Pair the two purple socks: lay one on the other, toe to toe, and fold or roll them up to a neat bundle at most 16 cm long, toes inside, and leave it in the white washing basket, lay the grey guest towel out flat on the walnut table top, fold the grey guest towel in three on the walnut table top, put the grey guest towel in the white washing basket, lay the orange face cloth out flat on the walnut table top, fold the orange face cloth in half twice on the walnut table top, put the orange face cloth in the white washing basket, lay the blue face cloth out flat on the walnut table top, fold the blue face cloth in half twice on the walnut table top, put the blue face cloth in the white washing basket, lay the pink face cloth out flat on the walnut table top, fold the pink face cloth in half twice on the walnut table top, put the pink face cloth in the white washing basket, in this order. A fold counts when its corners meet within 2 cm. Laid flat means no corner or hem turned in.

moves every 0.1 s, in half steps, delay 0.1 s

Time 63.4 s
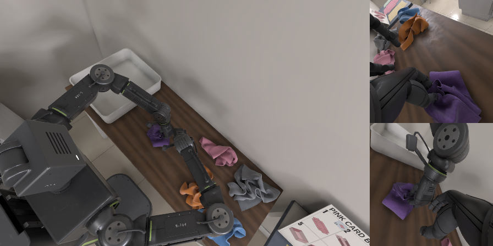C563 R519725337500600500491500600040t512513604i518565605m503565605r489567602l477568592e550672245 L502747351472593525431463562000t513466603i518453604m503453604r490456602l477455592e434668377

L500504497
hold
hold
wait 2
L497498500
L496498502
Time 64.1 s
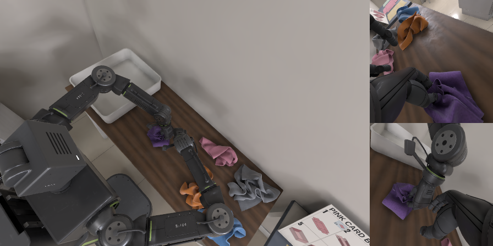C563 R518725337500600500491500600040t512513604i518565605m503565605r489567602l477568592e550672245 L502747351472593525431463562000t513466603i518453604m503453604r490456602l477455592e434669377

hold
hold
hold
R501498498 L498500496500502500500
R505498494 L499500492500504500500
R511496489 L501502486500508500500
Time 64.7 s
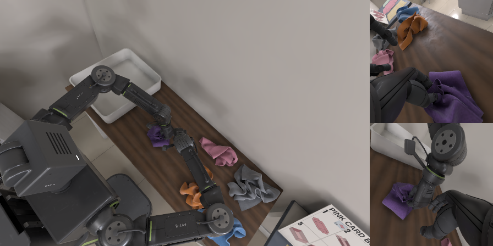C563 R519725337500600500491500600040t512513604i518565605m503565605r489567602l477568592e550672245 L502747351473593525432463563000t513466603i518453604m503453604r490456602l477455592e434669377

R518494483 L503504482500512500500
R526492480 L503506480500512500500
R531492479i500501500m500501500e503486470 L502508481500510500500
R534490476 L501508486
R535490477t500498500i500502500m500502500r500502500l500502500 L501510488500506500500
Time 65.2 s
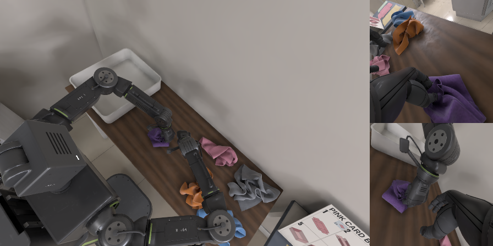C563 R526723332500600500491500600041t512513604i518566605m503566605r489567602l477568592e550670239 L503749347474593527437463568000t513466603i518453604m503453604r490456602l477455592e437670375

R537488475 L500512490
R538488476i500502500m500502500 L499512492
R533488480 L496510495
R523492487 L497508498
R510494493
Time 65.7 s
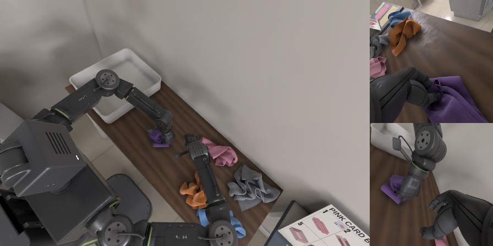C563 R533722328500600500491500600044t512511604i518568605m503568605r489568602l477570592e550669232 L503752346474593527438463569000t513466603i518453604m503452604r490456602l477455592e438672375

hold
R498498499
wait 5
R496498502
hold
hold
hold
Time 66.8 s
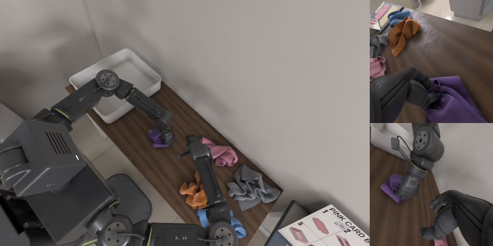C563 R533721328500600500491500600045t512511604i518568605m503568605r489568602l477570592e550669232 L503752346474593527438463569000t513465603i518453604m503452604r490456602l477455592e438672375

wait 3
L500500497t501492497i499504499m500502500r500499500l500498500
L501500496t500501500i499499500m500498500r500495500l500495500
Lt500507501i500496501m500496501r500493500l500493500
L498498496
L498498496t500510501i500494500m500495500r500493500l500494500
Lt500509501i500494500l500495500
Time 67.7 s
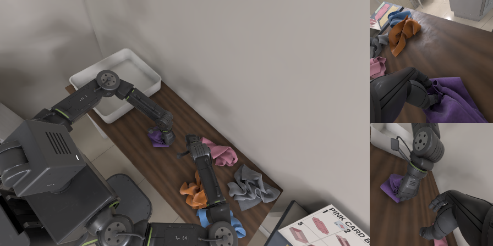C563 R533721328500600500491500600045t512511604i518568605m503568605r489568602l477570592e550669232 L504752345474593527438463569009t513471604i518450605m503449605r490449602l477448592e438672374

Lt500504500
Lt500501500i500495500m500498500r500498500l500497500
Lt500501499i500494500m500497500r500497500l500497500
Lt500502500i500494500
Li500495501
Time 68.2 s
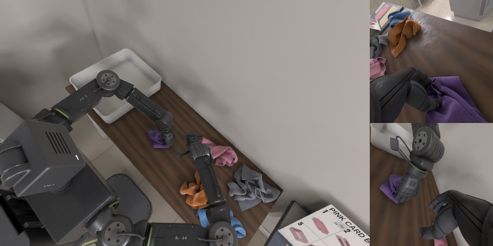C563 R533721328500600500491500600045t512511604i518568605m503568605r489568602l477570592e550669232 L504752345474593527438463569022t513478604i518442605m503443605r490443602l477442592e438672374

Lt500503500i500494500m500497500r500497500l500496500
L497492500500500497500t500503500i500494501
L496484502496500495500t500503500i500494500m500497500r500497500l500497500
L495474504493500492500t500504500i500493500m500496500r500496500l500497500
L494468505490500493500i500495500l500497500
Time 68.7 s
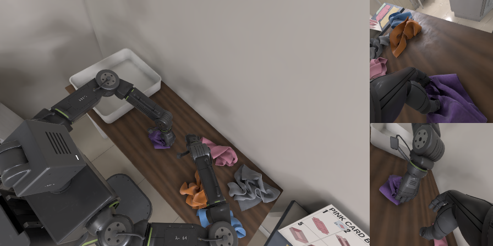C563 R533721328500600500491500600045t512511604i518568605m503568605r489568602l477570592e550669232 L503749345477594526437466569032t512482604i517435605m503439605r490439602l476437592e436671376

L494462505489500491500t500505500i500498500m500496500r500496500l500495500
L492462507490500490500i500501500m500497500r500497500
L491462508490500490500t500505500i500499500m500495500r500495500l501495500
L490466507489500491500i500499500m500497500r500497500l501497500
L490468510489500491500t500505500i500496500m500495500r500495500l500496500
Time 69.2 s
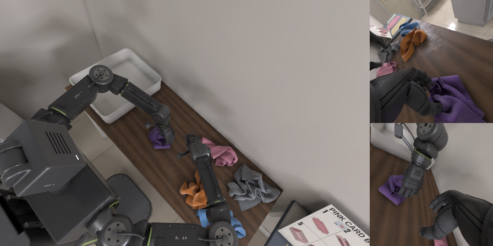C563 R533721328500600500491500600045t512511604i518568605m503568605r489568602l477570592e550669232 L503741347484597518435476572043t512488604i518432605m503433605r490432602l477430592e429669379

L487468510489500491500t500503500i500498500m500498500r500498500l500498500e473492512
L487468513490500490500t500505500i500495500m500495500r500495500l500497500
R497500498 L486468512490500490500t500502500i500498500m500498500r500498500
L485470513490500493500t501505500i500495500m500494500r500494500l500496499
L485472513490500493500t501502500i500498500m500498500r500498500l500498500
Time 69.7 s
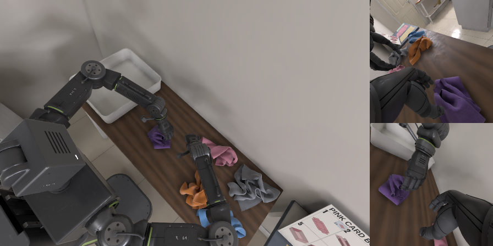C563 R533721328500600500491500600045t512511604i518568605m503568605r489568602l477570592e550669232 L501735349490599511434485573052t512493604i518428605m503428605r490428602l477426592e422668382

L489476511492500494500t500505500i500496500m500496500r500496500l500496499
L491484508494500495500t500503500
L494490505
L496496502
hold
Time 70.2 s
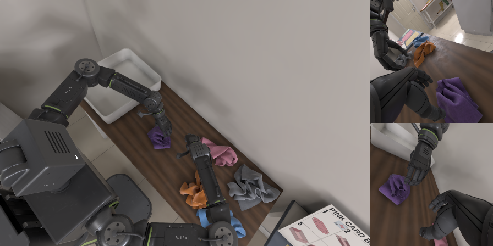C563 R533721328500600500491500600045t512511604i518568605m503568605r489568602l477570592e550669232 L499731351494600506433491574062t513498604i518423605m503424605r490423602l477422591e417668384

hold
hold
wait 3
L494500501498500499500t500502500i500498500m500498500r500498500l500498499
L492500504498502496500
L485502509495502494500t500505500i500495500m500495500r500495500l500496498
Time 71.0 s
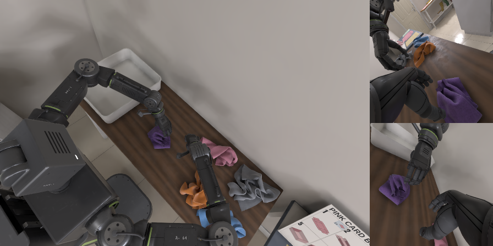C563 R533721328500600500491500600045t512511604i518568605m503568605r489568602l477570592e550669232 L499731351494600506433492574064t513499604i518422605m503422605r490422602l477422591e417669384

L479506514493502492500t500502500i500498500m500498500r500498500l500497499
L477510517490502493500t500506500i500494500m500494500r500494500l500494498
L478514516490504493500t500502500i500498500m501498500r500498500l499496498
L481518515490504493500t500506499i500495499m501494500r500494500l499494497
L483522512492502494500t500503500i500498500m500497500r500497500l499496498
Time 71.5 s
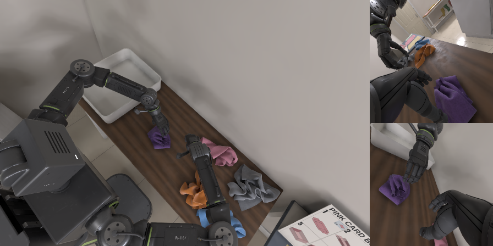C563 R533721328500600500491500600045t512511604i518568605m503568605r489568602l477570592e550669232 L494734354500600499435501576077t513505604i518416605m504416605r490415603l477418589e410673385

L485524509495502494500t500505499i500495499m500495500r500495500l499494497
L487526507494500495500t500501500i500499500m500499500r500499500l500497499
L491528505495500496500t500502499i500498499m500497500r500498500l500496498
L495530504495500496500i500499500l500498499
L497538500
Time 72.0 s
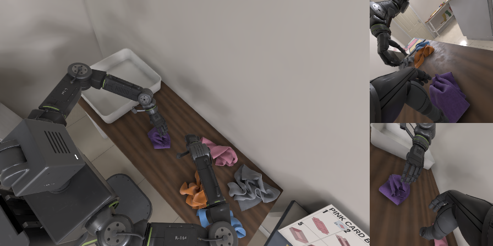C563 R533721328500600500491500600045t512511604i518568605m503568605r489568602l477570592e550669232 L492739356504600495435506576081t513509603i518412604m503411605r489411603l476413586e406679385

L498542499498500496500t500501500e505524496
L498544496e508522496
L498540499498500499500
L498534499498500499500
L498530499
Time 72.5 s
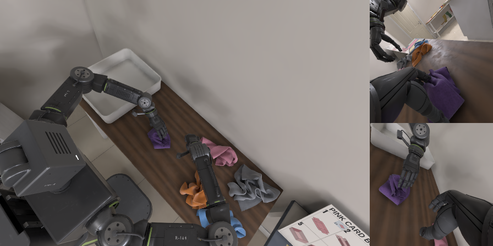C563 R533721328500600500491500600045t512511604i518568605m503568605r489568602l477570592e550669232 L493749356505600493436509576081t512511603i518411604m503410605r489410603l476412586e407684384

L498524499
L497522500
L498514499
L498510499498500499500m500501500
hold
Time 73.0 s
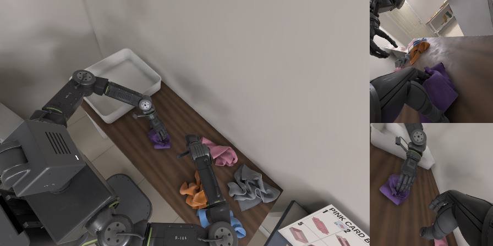C563 R533721328500600500491500600045t512511604i518568605m503568605r489568602l477570592e550669232 L493754356506600493436510576081t513511603i518411604m503410605r489410603l476412586e408686383

L498504499500500500500
hold
Lm500501501
Lr500499499
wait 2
Lt500499500r500503500l500502501
Lt500498501i500503501m500504500
L500500497t500494502i500505502r500507500l500505503
L501500496t500496501i500502501m500503500r500503500l500500501
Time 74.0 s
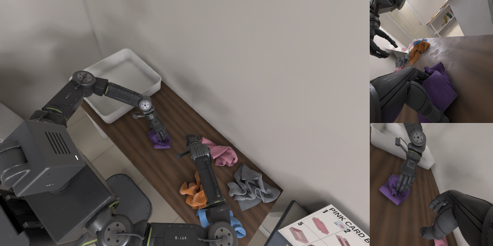C563 R533721328500600500491500600045t512511604i518568605m503568605r489568602l477570592e550669232 L493754356507599492436511576081t513509604i518411604m503411605r490412602l476414587e408687383

L502502494500500500500t500496501i500502501m500501501r500504500l500503502
L502502494t500492501i500504501m500502501
L504502495t500487502i500507502m500504501
L504502495500500500500t500485502i500507502m500505501
L504502495i500506501r500502501
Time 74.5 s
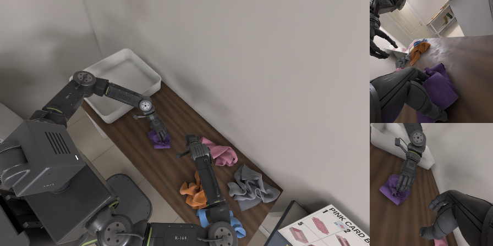C563 R533721328500600500491500600045t512511604i518568605m503568605r489568602l477570592e550669232 L493754355507599491436511576068t513496606i518417606m504414606r490417602l476418589e408687383

L502502494500500500500t500494500
L502502494500500500500r500501500
L501502496498500499500t500498499i499504501m500502500r500501500l500501501
L501502496t500498499i499505501r500501500
L502502494t500498499r500501500l500502501
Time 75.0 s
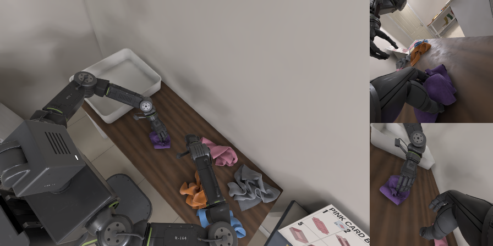C563 R533721328500600500491500600045t512511604i518568605m503568605r489568602l477570592e550669232 L494754354508599490436513576056t513488606i518421607m504418606r490419602l476419589e409688382

L502502494500500500500t500497499i500505500m500503500r500503500l500502501
L504502495498500499500t500496499i500506499m500504499r500504500l500502501
L504504495t500493498i500509498m500507499r500507500l500505502
L502504494500500497500t500491498i500511499m500509500r500508500l500508501
L502502494498500496500t501491498i500511499m500509500r500509500l500509501
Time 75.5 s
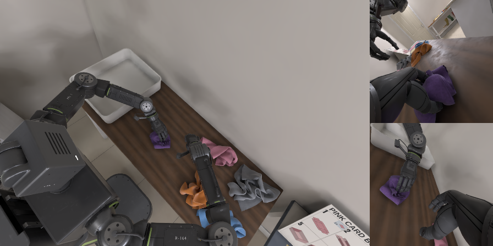C563 R533721328500600500491500600045t512511604i518568605m503568605r489568602l477570592e550669232 L495754353509599488436515576043t513481604i518427606m504424605r490426602l476424591e409689382

L502502494t501492498i500511499m500508500r500508500l500508500
L502502494497500498500t500493498i500511499m500508499r500508500l500506500
L502502494497500498500t500494498i500510499m500507499r500507500l500505500
L502502494495500496500t500494499i499509499m500506500r500506500l500504500
L502504494495500496500t500494499i499508499m500505500r500505500l500504500
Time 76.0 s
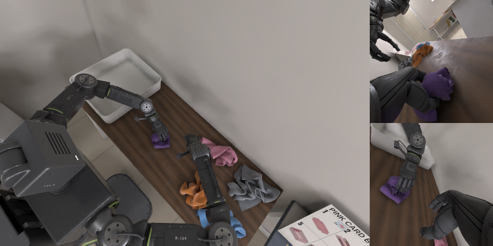C563 R533721328500600500491500600045t512511604i518568605m503568605r489568602l477570592e550669232 L497754351512598486437519575024t514473602i518437605m504435605r490437602l476436592e409691381

L502504494495500496500t500494499i500507499m500505500r500504500l500504500
Lt500494499i500507499m500505500r500504500l500504500
L501504496497500498500t500493498i500507499m500505499r500504500
L502504494497500498500t500493498i500507499l501502500
L502504494497500498500i500507499m500504499r500503500
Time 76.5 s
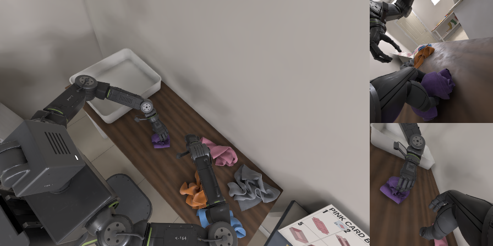C563 R533721328500600500491500600045t512511604i518568605m503568605r489568602l477570592e550669232 L497754350515597482437523575018t514471602i518441605m504439605r489442603l476442592e409692381

L501502496497500498500t500493498l500501500
Lt500492498r500503499l500501500
L500504497i500506499m500503500l500502500
hold
Lt500491497i499507498m500504499r500502500
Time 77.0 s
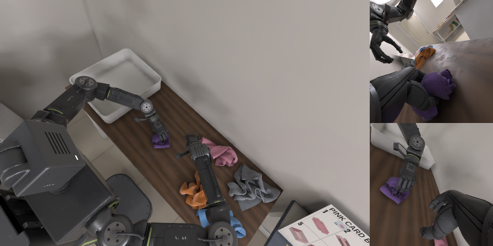C563 R533721328500600500491500600045t512511604i518568605m503568605r489568602l477570592e550669232 L498754350516597481438525574016t514470602i517443605m504441605r489445603l477445592e408693380

Lr500503500l500501500
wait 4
L498500499
R502498497 L498496499e506492502
R506498492 L498486499
R511498489 L500476497
R515500481 L500466497t500492498i500506499
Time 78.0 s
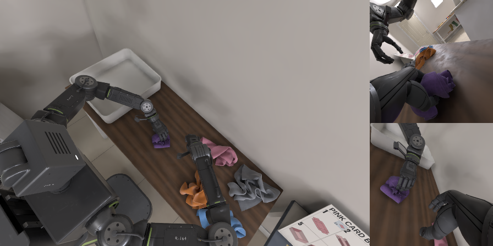C563 R534721327500600500491500600045t512511604i518568605m503568605r489568602l477570592e550669231 L498752350516597481438525574014t514470602i517444605m504442605r489446602l477445592e408691381

R517500478 L498458499
R522498474501502498500 L497452500500498500500
R526498470 L495446504500496500500m500503500l500501500
R530498465500506500500 L490440510502494501500t500494499
R535500458500510500500 L487434517503490502500t500495499i500505499r500502500e479454514
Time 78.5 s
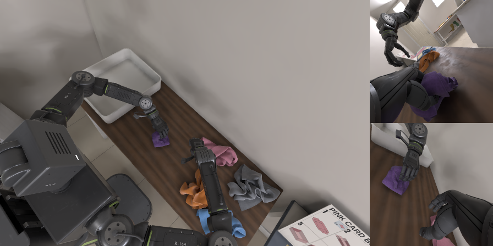C563 R540721321500600500492500600045t512511604i518568605m503568605r489568602l477570592e549669224 L497741351516597482436524573014t514470603i517444605m504443605r489446602l477445592e406686383

R540500455500514500500 L482430524503486502500t500496499l500501500e472450514
R541500453500516500500 L479428527503482502500t499498500i500504500m500501500r501503500e467446513
R533498460500514500500 L482440524502484504500t499499500i500503500l500501500e471460508
R525498471500510500500 L487456517502488504500t499499500l500501500e484470505
R512498484 L491476508t500499500r500502499l500502500
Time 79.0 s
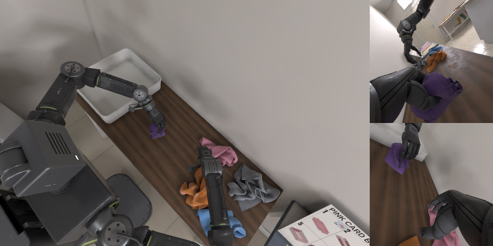C563 R548721312500600501503500600045t512511604i518568605m503568605r489568602l477570592e547669215 L494727356515598486427521565017t513473604i517444606m504443605r490448603l477447592e399675386

hold
L497498500t500499500i500502500
Lr500502500
hold
hold
Ll500501500
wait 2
Lm500501500
R498498499 L497498500
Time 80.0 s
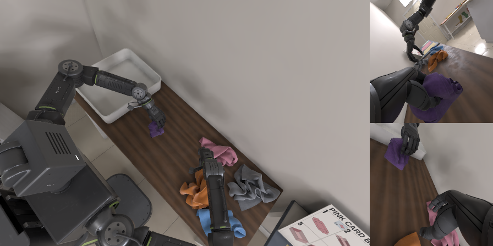C563 R549721312500600500503500600045t512511604i518568605m503568605r489568602l477570592e547669214 L493726356515598486427520565018t513474605i517444606m504444605r489449603l477449592e399675386

R505498494 L494492505500496500500t499499500r500500499l500498500
R511498486500502500500 L489482511500492500500t499500500m500501500r500498500l500496500
R525500471500506500500 L479466527502484501500t499501500m500502500r500496500l500495500
R536498460500508500500 L470452540502476501500t500500499r500498500l500497500
R545498451500510500500 L464446550503468502500t500499499i501503499m500503499
R549498449498510499500 L462444556503466502500t500497499
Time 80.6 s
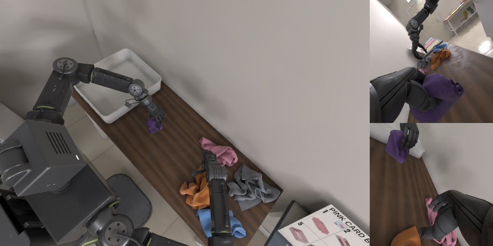C563 R555721305499600500507500600045t512511604i518568605m503568605r489568602l477570592e545669209 L489719363516598489418519555019t513477605i518445606m504445606r489446602l477444592e391670386

R549498449498510499500 L464452560500464503500i500503499m500503499
R548500451498508499500 L464460563500464503500t500496499m500501499r500504500l500504500
R544500453500508500500 L464474566500464503500t501491498i499504499m500502499r500506500l500506500e455482490
R541500453500508500500 L464484566502466501500t501487496i500507498m500503499e457482490
R539498456500508500500 L465490569500466500500t502486496i500508498
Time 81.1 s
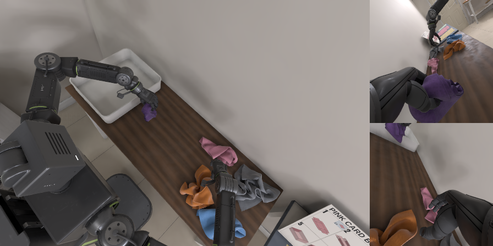C563 R565722296500600500513500599045t512511604i518568605m503568605r489568602l477570592e542669201 L482711376516598494407517533015t512475604i517447605m504446605r489450603l476449592e379665384

R536500460500508500500 L465494572500466500500i500507498
R534500463500506500500 L465496574500464500500t502489497i499506498
R534500463500506497500 L467496578500464500500t502491498i499505499
R532500464500506497500 L469496580502464501500t502493498i500504499
R531502463500506500500 L472496579502464501500t501494499i500504499l500501500
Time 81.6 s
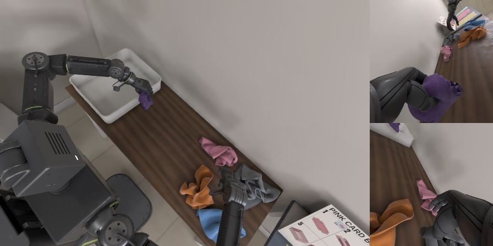C563 R573722287500600500519500598045t512511604i518568605m503568605r489568602l477570592e539668197 L475710393517598498402517507013t512473604i517448605m504447605r489450603l476450592e372664382

R531502463500506500500 L475498579503464500500t501495499i500503499m500502500r500503499
R532504464500506500500 L475498579501464498500t501497499m500501500
R532502464500506500500 L477498579501464498500i500502500
R535502464500506500500 L480498578500464500500t501497500e504492501
R535502464498506499500 L485504579500462500500t501497500
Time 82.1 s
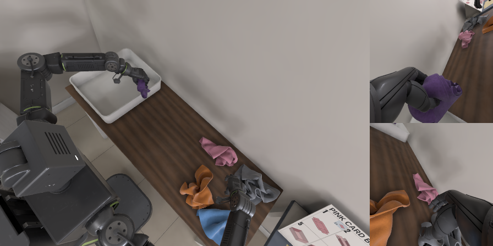C563 R581722279500600500523500597045t512511604i518568605m503568605r489568602l477570592e538668194 L469710411517598503404517480016t512475604i518447606m504447605r489452603l476451592e370664381

R538504461498506499500 L488508584503460500500t501497500i500502499
R538506461500508500500 L491518587504458498500l501501500
R538508461500508500500 L493526591504456498500
R538508461500508500500 L496534588502458497500
R538508461498508499500 L498540582502462497500
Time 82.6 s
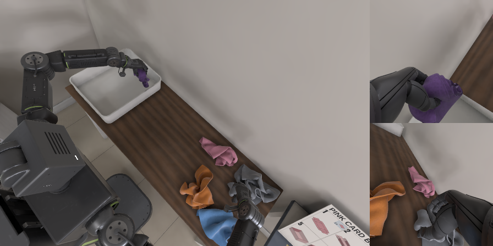C563 R589724271499600500528500596045t512511604i518568605m503568605r489568602l477570592e537668193 L467714431516598509415518451017t512476605i518447605m504447605r489452602l477452592e375665383

R537510465 L500542566505468496500
R536512467501506498500 L501544551504472498500
R533514470 L503546532503480500500
R529516472500504500500 L504548518501486498500t501497499e528514506
R527520475e509502512 L503554510503490500500e525516507
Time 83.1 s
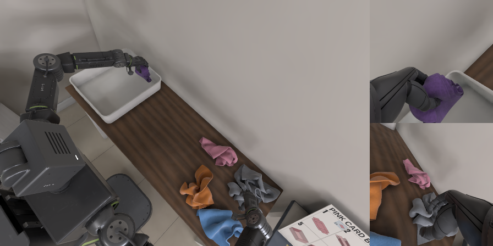C563 R599727263500600500532500595045t512511604i518568605m503568605r489568602l477570592e537669194 L467725444515598513428520433017t512476605i518447605m504447605r489452602l477452592e382668385

R527522478498502499500 L502560507503492500500
R526520482 L502562504
R524524485 L502560501500496500500
R520524487500502500500 L497552498
R517522491 L492546494
